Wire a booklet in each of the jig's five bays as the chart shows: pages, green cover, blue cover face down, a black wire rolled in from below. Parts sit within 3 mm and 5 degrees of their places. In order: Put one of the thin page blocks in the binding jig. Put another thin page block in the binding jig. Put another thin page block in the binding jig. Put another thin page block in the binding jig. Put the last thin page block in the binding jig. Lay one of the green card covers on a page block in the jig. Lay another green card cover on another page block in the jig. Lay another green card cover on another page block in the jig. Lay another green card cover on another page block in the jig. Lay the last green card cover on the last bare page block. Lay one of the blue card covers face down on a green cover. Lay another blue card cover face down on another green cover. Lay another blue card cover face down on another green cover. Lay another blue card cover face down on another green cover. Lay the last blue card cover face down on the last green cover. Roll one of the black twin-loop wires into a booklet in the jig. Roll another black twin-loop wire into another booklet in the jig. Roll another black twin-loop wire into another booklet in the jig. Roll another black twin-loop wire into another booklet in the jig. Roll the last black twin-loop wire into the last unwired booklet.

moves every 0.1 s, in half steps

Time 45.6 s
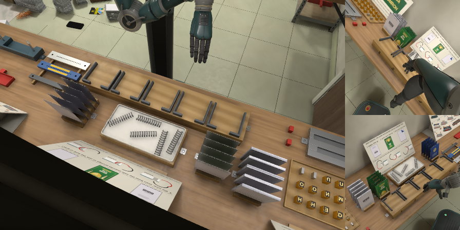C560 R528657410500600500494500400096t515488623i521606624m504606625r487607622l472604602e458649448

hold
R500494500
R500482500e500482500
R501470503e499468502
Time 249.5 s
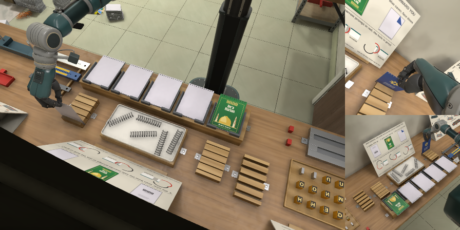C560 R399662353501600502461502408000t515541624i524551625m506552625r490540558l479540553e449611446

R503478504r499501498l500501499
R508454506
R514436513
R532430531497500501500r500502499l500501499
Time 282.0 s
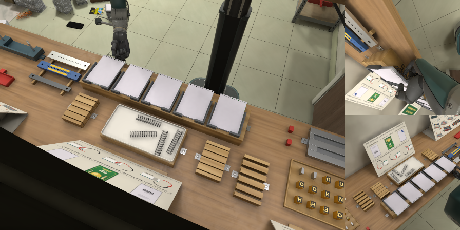C560 R433685424501482402500598482014t517527607i517568608m506543574r491540565l478539559e443592500

R503500499508498502500
R505502498517502501500
R505504498526504501500
R510504498529512500500
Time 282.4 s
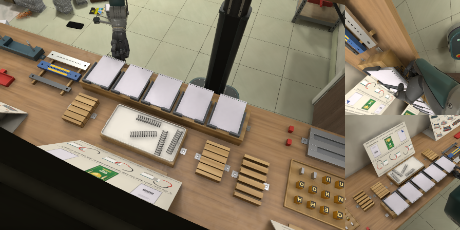C560 R433686423501495400499600495013t517527607i517567608m506543574r491540566l479539559e443588502

R514502498527522500500
R521502497519528498500
R524500496512532499500
R525500494507532499500
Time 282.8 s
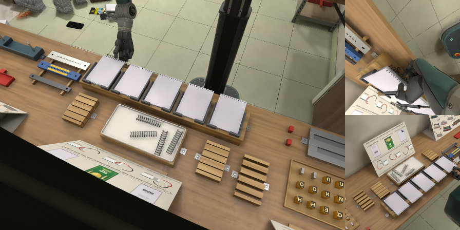C560 R436687422482509402501600509013t517527607i517567608m506543574r491540566l479539559e443586503

R526500492504536500500
R528500489502546501500
R528500487499550502500
R520498485492538507500
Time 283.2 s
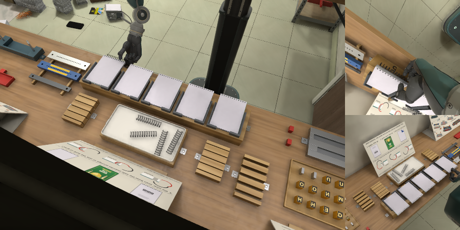C560 R441687421453510413504599509013t517527607i517567608m506543573r491540566l479539559e443592499

R511494487483522512500e500540473
R504490491479510512500e501528480
R503490495481504511500e501518489
R501494498487500509500
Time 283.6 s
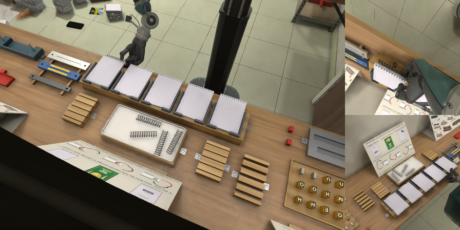C560 R441685418443495418496600496013t517527607i517567608m506543574r491540566l479539559e443599495

R502496496493500505500
R500496496
hold
R501500498503500499500
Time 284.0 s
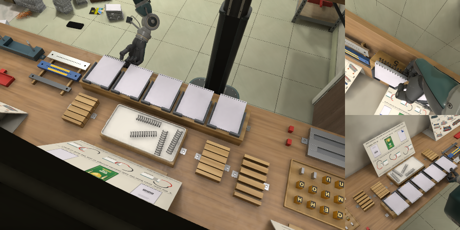C560 R441685418443491418494600493013t517527607i517567608m506543574r491540566l479539559e443600494

R501502498506500496500
R499504497513500491500
R500506500519500487500
R504506506522500486500
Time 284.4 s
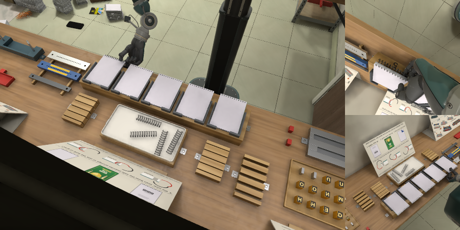C560 R441686417443502418500600502013t517527607i517567608m506543574r491540566l479539559e442597495

R507506514523500484500
R510502525526500483500
R509494528528498483500
R504488524532496480500
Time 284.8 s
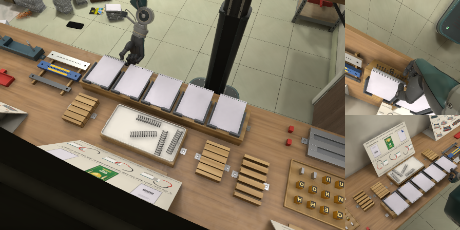C560 R442688421444522420511598519013t517527607i517567608m506543574r491540566l479539559e442591498

R497484516535494479500
R491482509536492480500
R487480505536490480500
R484480501537490478500
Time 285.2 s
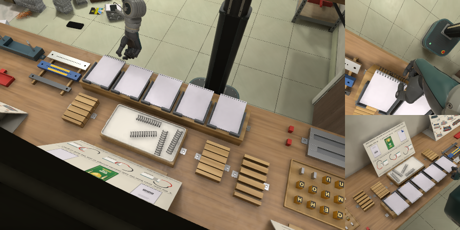C560 R441685424454549426524587543013t517527607i517567608m506543574r491540566l479539559e443584502

R483482499539490479500
R476484495546486478500
R471488491550484475500
R475496488546486478500
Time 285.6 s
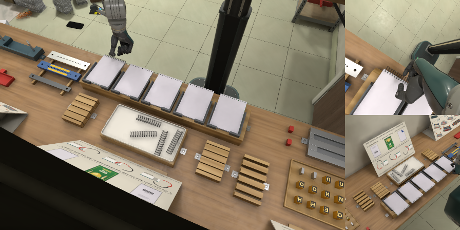C560 R435682424473579446532561573013t517527607i517567608m506543574r491540566l479539559e442586498

R479502488537490482500
R491504491522496491500
R499504497511498496500
hold
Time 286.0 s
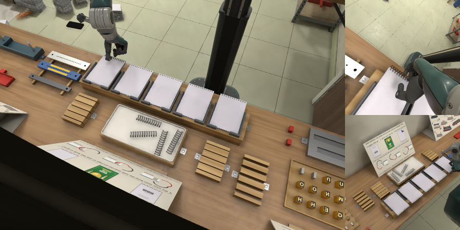C560 R433684422483590460533543584013t517527607i517567608m506543574r491540566l479539559e440592489

hold
R502500501
hold
hold
hold
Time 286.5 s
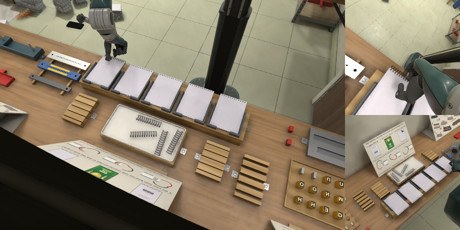C560 R432684423483590461533543584013t517527607i517567608m506543574r491540566l479539559e440592489

R504494502500502500500
R504484502498506499500
R507462499498512495500
R512444493498520490500t500498500i500502500
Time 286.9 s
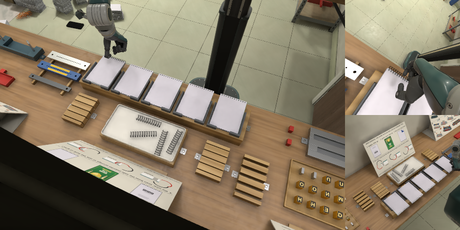C560 R433678422483591461540542581013t517527607i517567608m506543574r491540566l479539559e440590490

R525438476499536484500
R532442462500552478500
R538454447501560474500
R541468442502564472500
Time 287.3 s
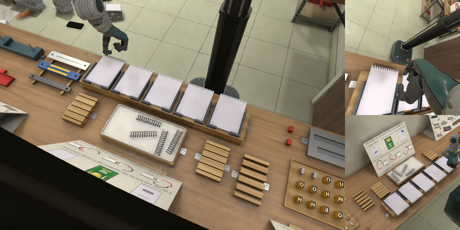C560 R440667413485593467574532559016t517525607i517569608m506543574r491540566l479539559e440590488

R542478436501568474500e496508467
R542484431500568476500
R543488429502568477500
R543494428503570479500
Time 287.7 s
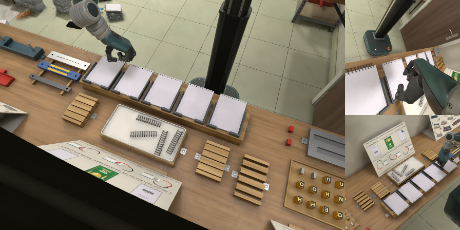C560 R449664398489596476598515514016t517525607i517569608m506543574r491540566l479539559e439593481

R543498425502570481500
R543502423502570481500
R542504421504570482500
R542508418503570484500e503514466
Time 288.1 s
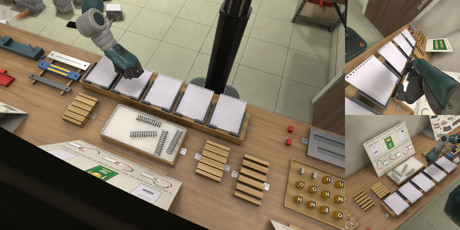C560 R458665381493599485593501462016t517525607i517569608m506543574r491540566l479539559e440597474

R541512415504572487500
R541516415505572489500
R539520414506572492500
R538522412506572492500
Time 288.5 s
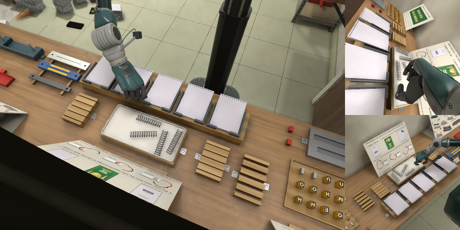C560 R465669363496600494560497420016t517525607i517569608m506543574r491540566l479539559e441600463

R534528410505570494500
R532532409504568495500
R526540408505562498500e538544416
R520546412505554498500
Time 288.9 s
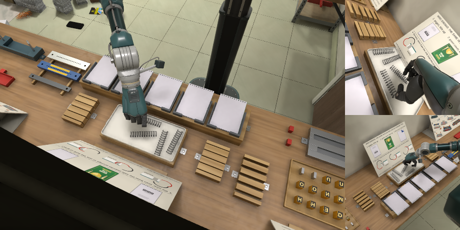C560 R472677343501600500516500401016t517525607i517569608m506543574r491540566l479539559e447606446

R514544434503538499500
R506532459501520503500
R501518483
hold
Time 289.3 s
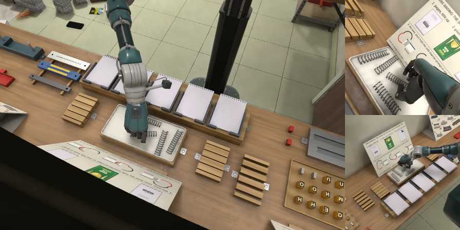C560 R473683335501600501502501400016t517525607i517569608m506543574r491540566l479539559e453612436

hold
hold
R500506500
R498516499498500499500
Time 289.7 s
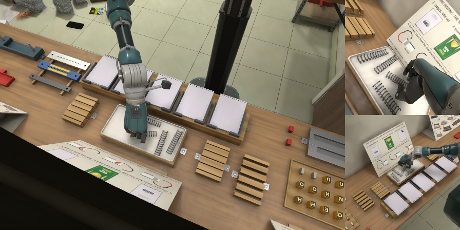C560 R472684335500600501502501400016t517525607i517569608m506543574r491540566l479539559e454612436

R496526500
R494530499496502500500
R496526500
R500518500
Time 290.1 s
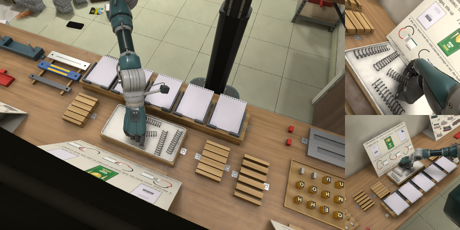C560 R471689334501600499501499400016t517525607i517569608m506543574r491540566l479539559e455616436

hold
R504500502
Rt500503500i500497500
Rt500505500i500495500
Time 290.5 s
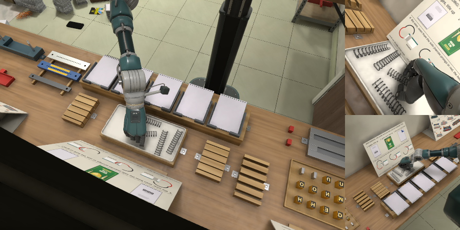C560 R471691334501600499501499400014t517527607i517567608m506543574r491540566l479539559e455616436

hold
Ri501495500
Rt500502500i501495500
Rt500499500i500499500
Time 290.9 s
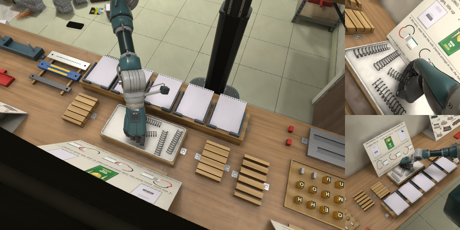C560 R471691334501600499501499400008t517530607i518562608m506543574r491540566l479539559e455616436

Rt500499499i500499499m500500499r499500499l500500499
Rm500500497r500500497l500500498
Rt500503499i500497499l500500497
Rm500500497r500500497
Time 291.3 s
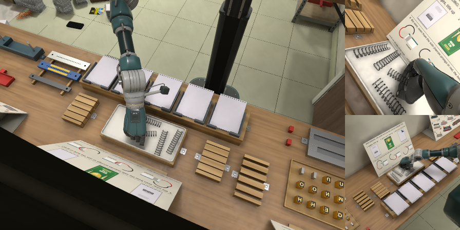C560 R471691334501600499501499400008t517529606i518562607m506543571r490540563l479539557e455616436

Rm500500498l500501498
Rm500501498r500501498
hold
R504498502l500500499
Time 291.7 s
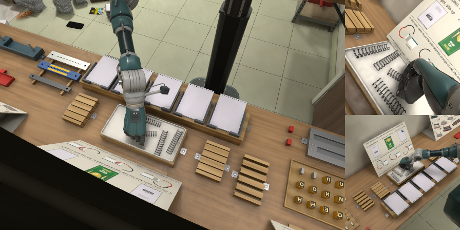C560 R471691334501600499501499400007t517531606i518561608m506544569r490541561l479540556e455616436

R503490504
R503480508
R504462524500502500500
R508448548500506500500
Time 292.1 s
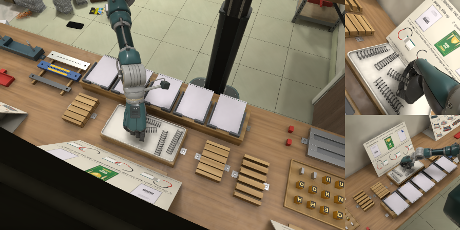C560 R471686336501600499501499400007t517531606i518561608m506544569r491541561l478540555e453614438

R509448578500512500500e462474566
R512458599500518500500e461476581
R514472611500520500500
R516484614502520501500
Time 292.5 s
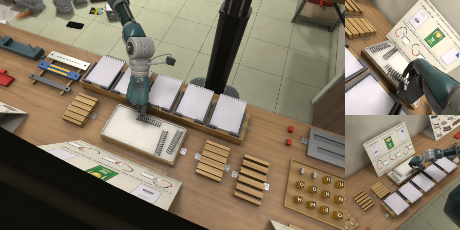C560 R473677359500600498487498401007t517531606i518561608m506544569r491541561l478540555e445610456

R516492614502520501500
R516496614501520498500
R515502616501520498500
R516506614500520500500
